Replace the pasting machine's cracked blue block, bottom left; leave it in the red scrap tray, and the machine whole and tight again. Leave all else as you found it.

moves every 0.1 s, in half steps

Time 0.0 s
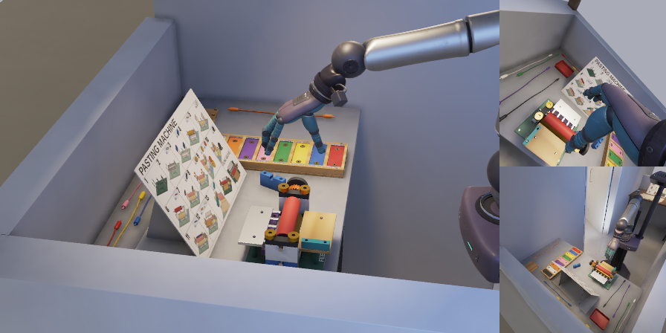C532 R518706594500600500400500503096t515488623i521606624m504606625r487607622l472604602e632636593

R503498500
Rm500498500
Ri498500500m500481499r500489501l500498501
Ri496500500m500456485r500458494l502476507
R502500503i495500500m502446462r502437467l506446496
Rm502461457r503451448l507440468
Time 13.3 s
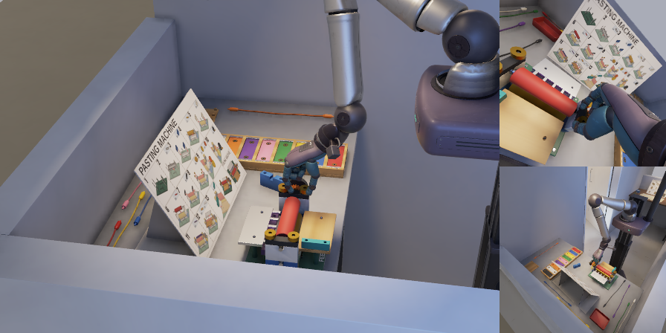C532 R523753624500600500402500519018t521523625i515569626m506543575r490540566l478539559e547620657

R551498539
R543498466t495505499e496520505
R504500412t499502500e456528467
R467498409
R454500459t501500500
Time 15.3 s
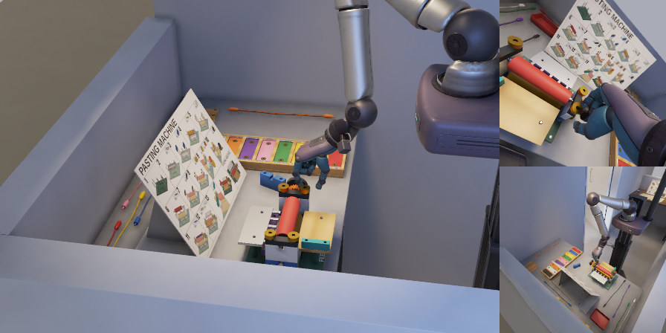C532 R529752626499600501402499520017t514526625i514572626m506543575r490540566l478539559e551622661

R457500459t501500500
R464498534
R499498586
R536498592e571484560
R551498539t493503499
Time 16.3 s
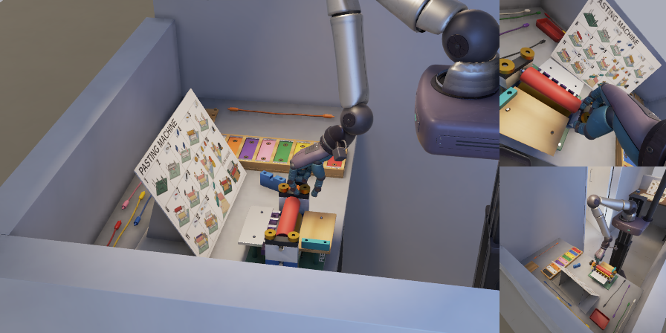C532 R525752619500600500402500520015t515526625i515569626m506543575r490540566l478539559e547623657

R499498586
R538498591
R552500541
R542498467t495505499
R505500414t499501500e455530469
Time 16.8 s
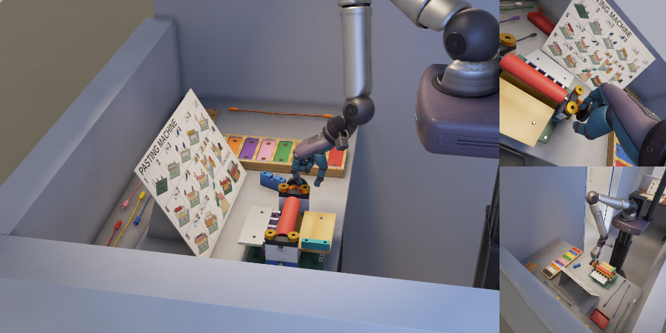C532 R529752630500600500402500520015t515525625i515568626m506543575r490540566l478539559e554621664

R468500408e442524453
R455500460t501500500e469500471
R463498533
R499498586
R538498591
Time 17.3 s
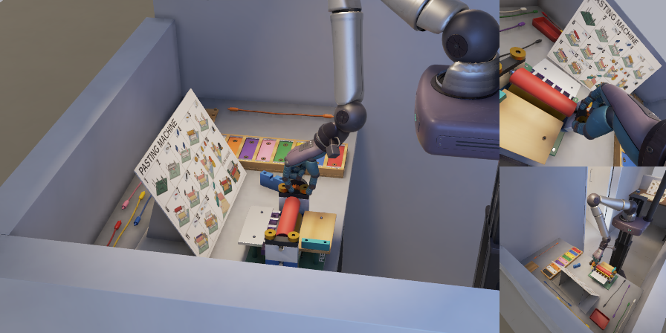C532 R523752625500600500402500519018t522523625i515568626m506543575r490540566l478539559e551621661

R551498539t493503499
R542498467t494505499
R504500412t499501500e453530470
R468500408e439522452
R455500460
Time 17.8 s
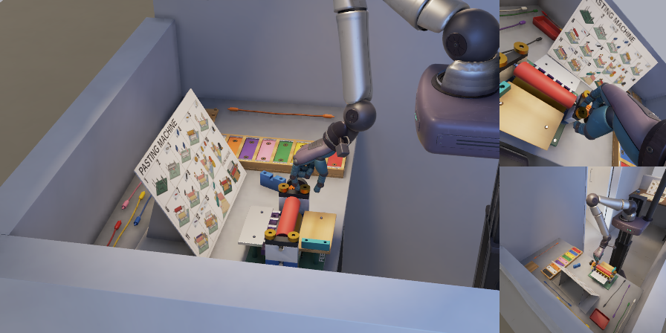C532 R528752624499600500402499520018t514526624i514573626m506543575r490540566l478539559e550624661

R463498533
R496498576
R531498578
R536498558t494503499
Rt494506499
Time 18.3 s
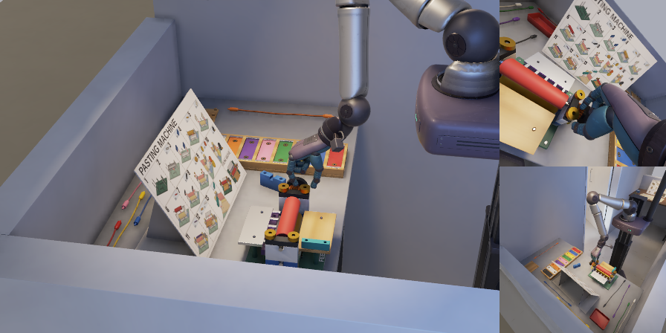C532 R527752631500600500402500520016t516524625i515568626m506543575r490540566l478539559e556621665

Rt499502500
hold
Rt501499500
hold
hold
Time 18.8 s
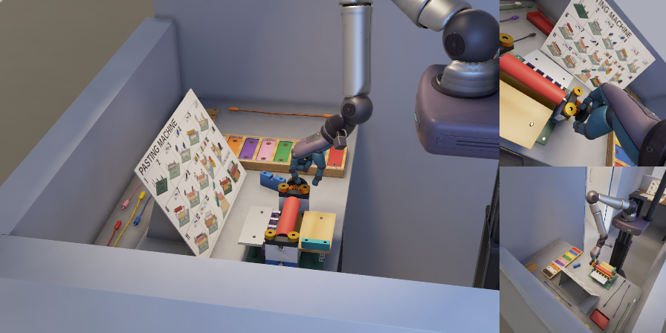C532 R528752632500600500402500520015t515525625i515568626m506543575r490540566l478539559e557621666

R515500472
R523502443e478526491
R502502416
R470500419
R455500465
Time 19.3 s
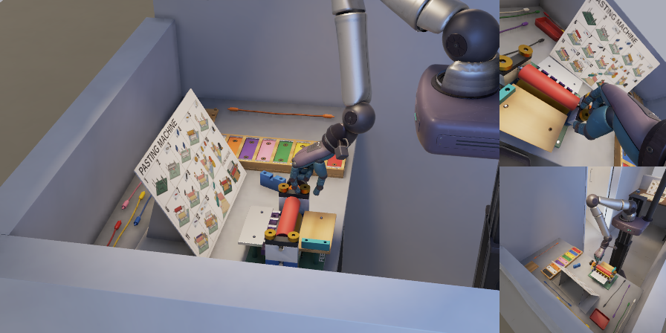C532 R526752620500600500402500520016t515525625i515569626m506543575r490540566l478539559e551624662

R459498534
R497498587
R538498591e575484558
R551498539t493504499e545502540
R543500466t494506499
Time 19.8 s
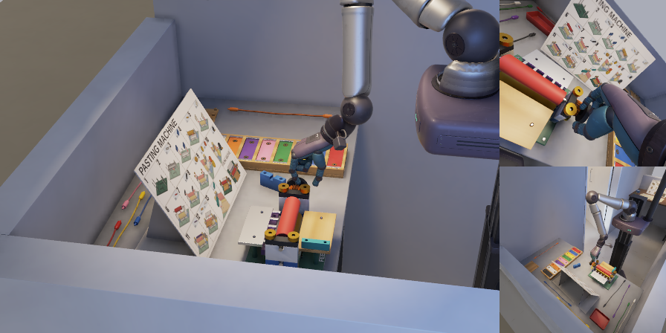C532 R529752631500600500402500520015t515525624i515568626m506543575r490540566l478539559e558621666

R504500412t499502500
R468500408500500500500
R455500460t501499500
R461498534e514482506
R499496586
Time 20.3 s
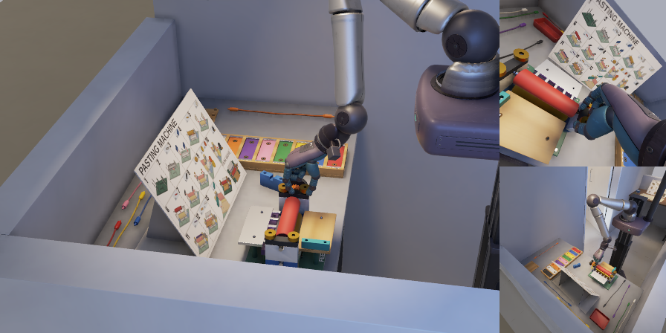C532 R523752623500600500402500520016t517524625i515568626m506543575r490540566l478539559e550624661

R538496591
R551498539t493503500
R542500467t495505499
R504500412t499502500
R468498408e434522451
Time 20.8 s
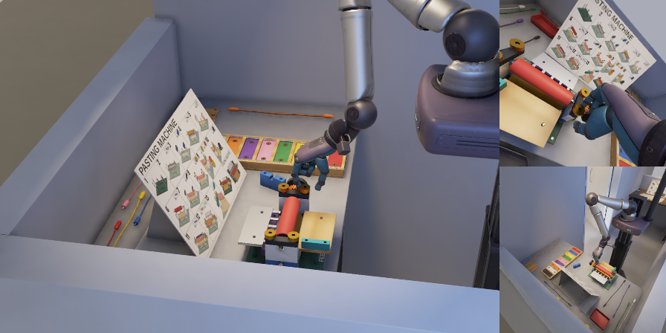C532 R528752624499600500402499520017t514526624i514573626m506543575r490540566l478539559e555624665

R455500460t501500500e466500473
R464498534e515482508
R499498586
R538498591
R551498539t493502500
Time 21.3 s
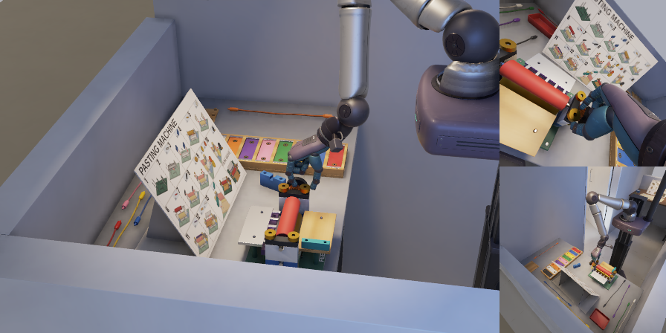C532 R525752629500600500402500520019t519521625i515568626m506543575r490540566l478539559e557622666

R542498467t494505499
R504500412t499501500
R467500409e436526454
R455500460
R462498535
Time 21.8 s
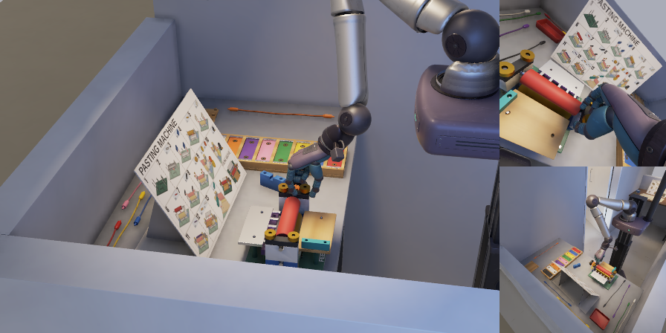C532 R524752620500600500402500520015t515525625i515568626m506543575r490540566l478539559e551626663

R499496586
R538498591
R551498539
R542500467t495505499e499522507
R504500412e452534473
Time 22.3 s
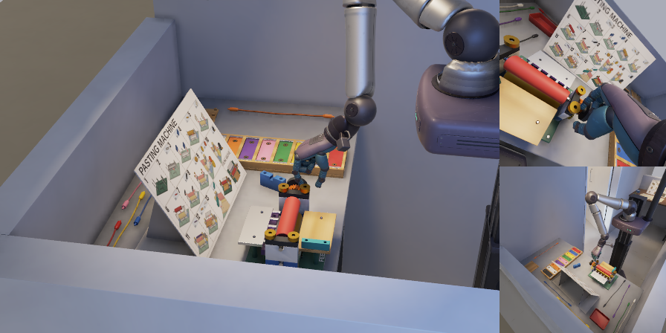C532 R530752628500600500402500520016t514525625i515570626m506543575r490540566l478539559e559623668

R468500408t500501500
R457500459t501500500
R461498534
R499496586
R536498592
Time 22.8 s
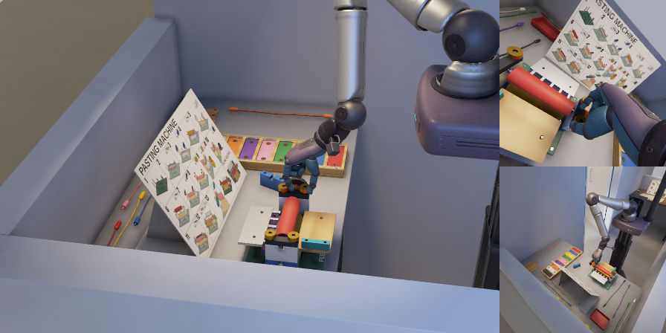C532 R524752626500600500402500520020t522521625i515568626m506543575r490540566l478539559e555623665

R551500539t493503499e550502540
R543500466t495505499e503526510
R506500411t499501500
R468498408
R456500462
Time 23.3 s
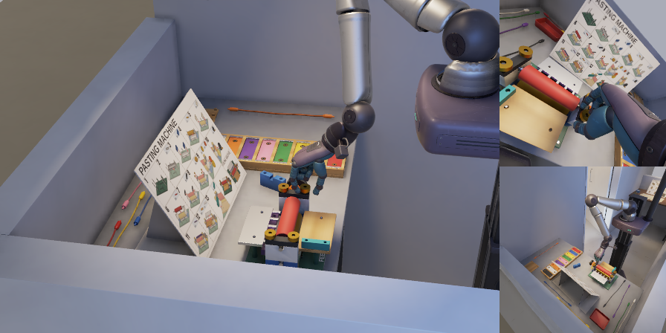C532 R526752620500600500402500520016t514525625i515569626m506543575r490540566l478539559e555626666

R462498535
R499498586e558474538
R536498592
R551500537
R543500465t499504499
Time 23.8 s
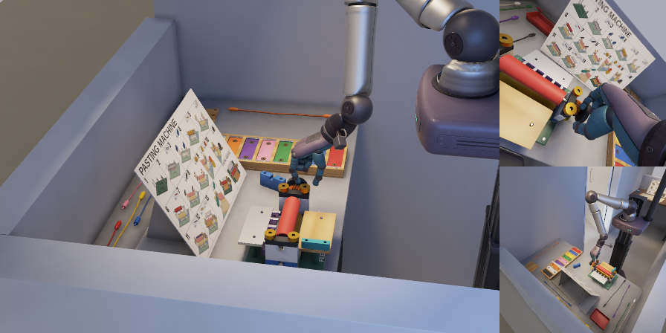C532 R529752631500600500402500520016t515525625i515568626m506543575r490540566l478539559e562623670

R504500412
R468498408e431526454
R456500462
R461498534
R496498576
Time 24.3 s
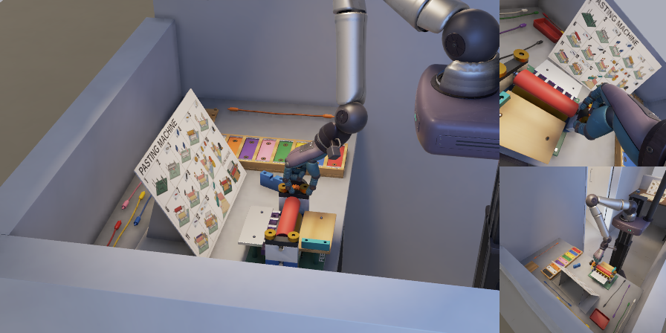C532 R523752621500600500402500520015t515526624i515568626m506543575r490540566l478539559e554626665

R531498574
R530498532
R514500484t499505500e498510501
R501500463e486516494
Re487510493
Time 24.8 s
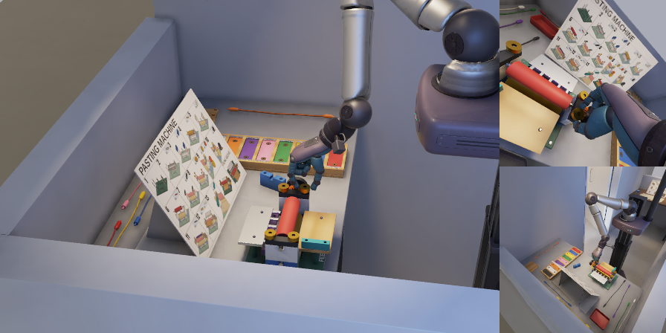C532 R526752626500600500402500520014t515526625i515568626m506543575r490540566l478539559e559625668

hold
Rt500499500
hold
hold
hold
Rt500506500i500495500
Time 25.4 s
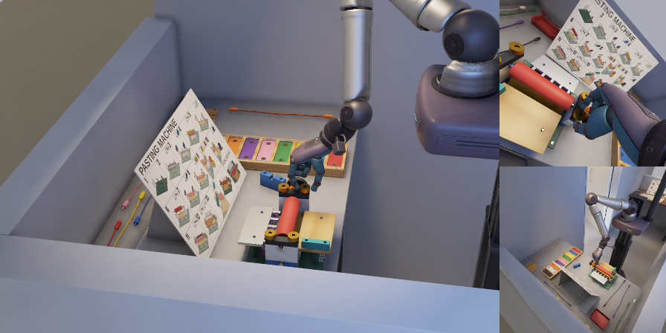C532 R526752625500600500402500520015t515525625i515568626m506543575r490540566l478539559e558625668

hold
Rt500506500i500494500
Rt501507498i501493498m500500499
Rt501514495i502486495m500500497r500500497l501500497
Rt501516494i502484494
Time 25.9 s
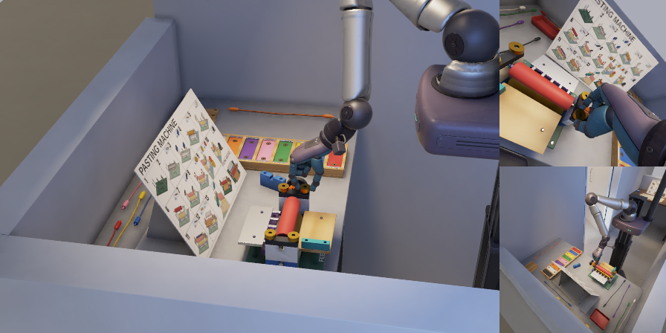C532 R526752625500600500402500520010t515529625i515565626m506543573r490540565l479539559e558625668

R502490499t501518494i502483494m500500497r500500497
R502464499t501519494i503482494m500500497r500500497l501500498
R490442498m500500497l501500498
R466436495m500500497r500500497l500500498
R436452493i503481494m500500497r500500497l500500498
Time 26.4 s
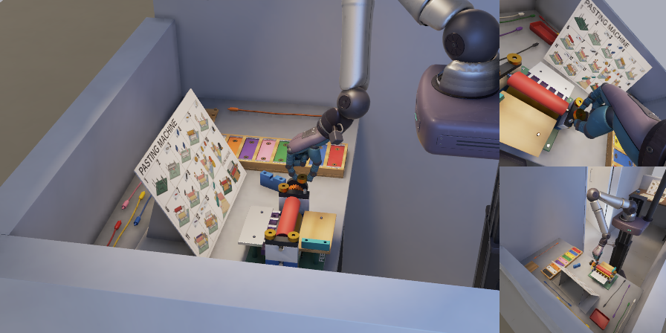C532 R525745625500600500402500520009t515529624i515564625m506544569r490540560l479539555e559617665

R407486489e463476458
R391518489m500500497r500501498l500501498
R388542488
R402560490m500500497
R433576492m500501498r499501499l500501499
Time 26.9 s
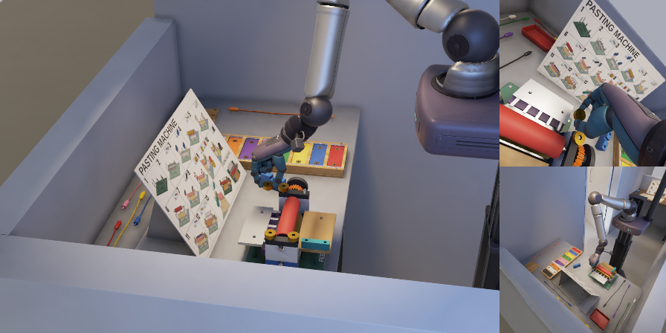C532 R501750623500600500402500520009t515529624i516564625m507544564r490541558l479540552e548618657

R464584496
R486578498
R496558502r500501499l500501499e490564507
R500532500
hold
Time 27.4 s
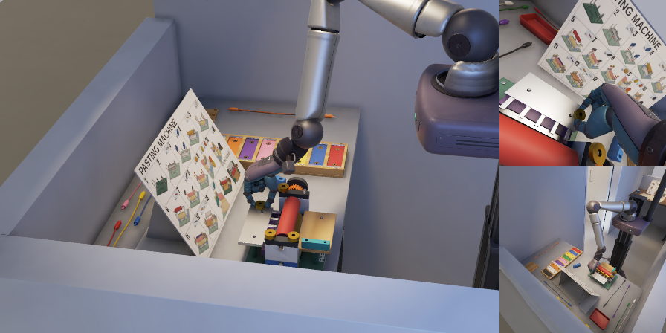C532 R498763623500600500402500520010t515529624i516564625m507545563r490542556l478542551e543632656

hold
R502500499
hold
hold
Rt501518494i502482493r500501500
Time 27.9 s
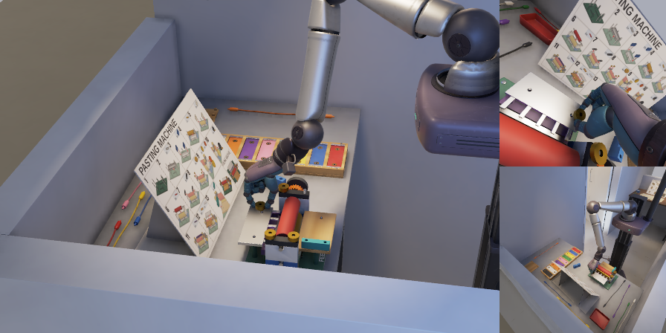C532 R498763623500600500402500520010t515529624i515564625m507545563r490542556l478542551e543633656

R503498501t500509498i501491498
Rt500499500i501500500r500499500
R503496501t500498500i500503500r500499500
R502488499t500496500i500504500
R503452501t500494500i500507500m500499503r500499502l500499502
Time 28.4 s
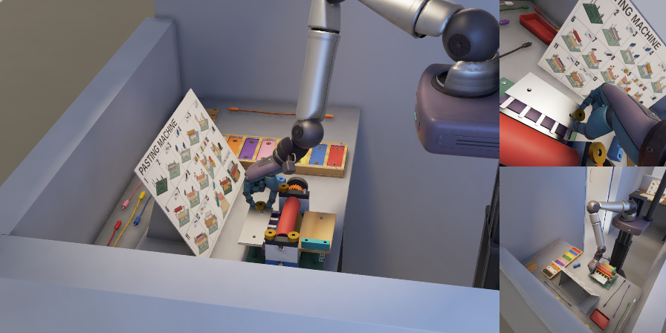C532 R498762623500600500402500520016t515525624i515568625m507545563r490541556l478542551e543632656

R508412503m500500506r500499506l500499503
R527388509i500503500m500500506l501498506
R548386516m500500506l500499504e556386507
R573402523m500499505r500500502l500500502e569402521
R582428528r500500502l500500502e575430531
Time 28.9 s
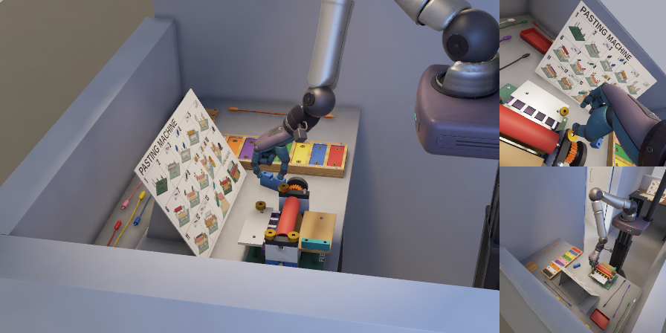C532 R506741626500600500402500520021t515521624i515572626m507543573r490540563l478540556e551612657

R565490521r500500502e543494536
R540552513m500500501r500500502
R518586504r500500502l501500501
R505582502
R504554498r500500501
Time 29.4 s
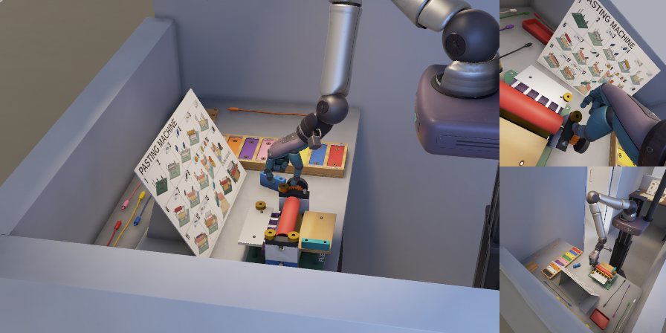C532 R513751628500600500402500520021t515521624i515572626m507543574r490540566l479540559e555620664

Rl500499501
hold
hold
hold
R506500524t500503500i500497500
R512500541t501509498i501491498m500500499r500500499l500500499
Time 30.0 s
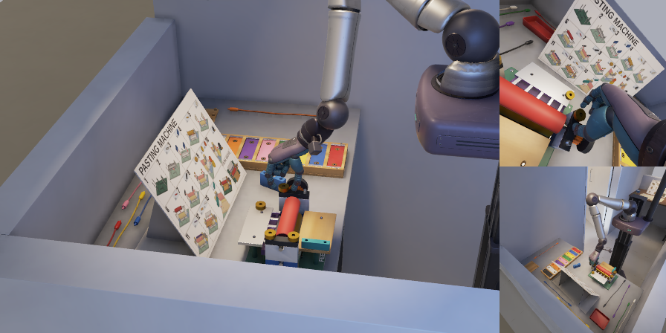C532 R513753628500600500402500520021t515522624i515572626m507543574r490540566l479539559e554623664

R524498517t500503499i500497499m499500500r499500500l501500500
R527498470t501509498i501492498m500500498r500500498l501500499
R501498428t500500501i500500501m500500501r500500501l500500501e461516473
R469500417t500506499i501491498m500500499r500500499l500500499
R456500462t501512497i503479495m500500497r500500497l500500497
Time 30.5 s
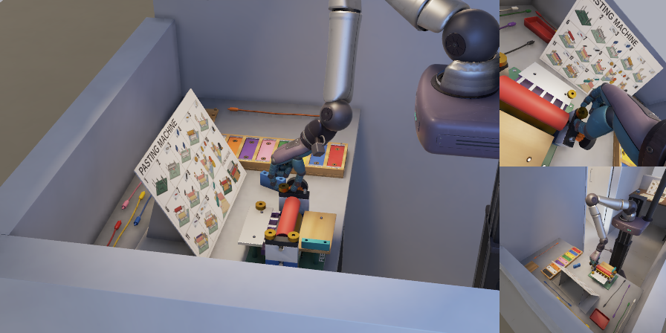C532 R514753624500600500402500520011t516530623i515569625m506543573r490540565l479539559e552625663

R463498533t501514496i502481495r500500497l501500497
R499498586t499491502i499509502m500500502r500500502l500500502
R538498591m500500502r500500502l500500502e572490557
R555500541t491483504m500500502r500500502l500500502
R553502484t484480505i499504501m500500502r500500501
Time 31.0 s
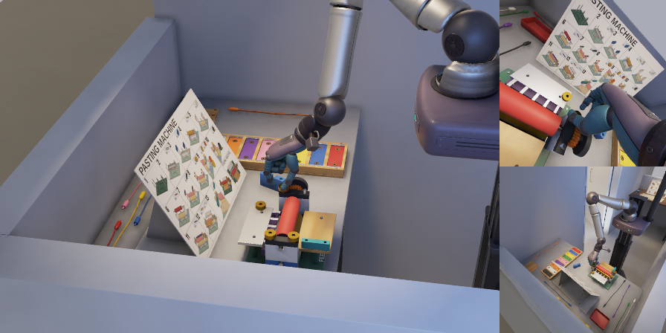C532 R513752630500600499402500519004t535536620i516567625m506543573r490540565l479539559e558622667

R513510437t481480505
R467506414t490495500
R453502457t496504500i501495500
R461498529t499507499e505490502
R500496583
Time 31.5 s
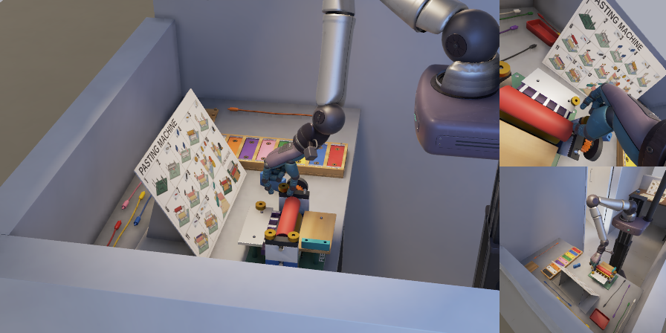C532 R510753623500600500402500520019t514522625i515569626m507543574r490540566l479539559e551624662

R538496591
R551498539
R543498466t495506499
R506500411t499502500e456522471
R468500408
